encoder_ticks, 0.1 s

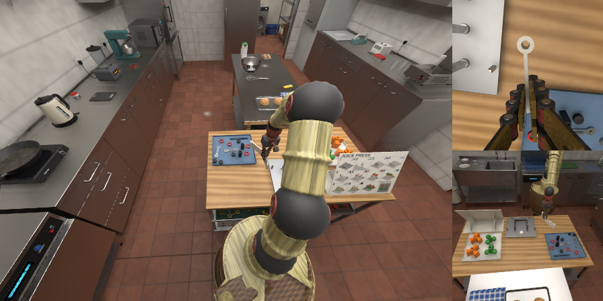R joints 36 13 30 98 1 39 -23, 466 -307 1019, 1 0 -100, 23 97 0, 4. Torso joints 306. Base. Camera 46 156 1792, 57 -26 -78, -42 -91 0
2453,2193,2389,3161,2057,2490,1787,4,306,0,0,2048

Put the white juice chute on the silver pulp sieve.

2474,2177,2394,3180,2047,2484,1887,0,306,0,0,2048
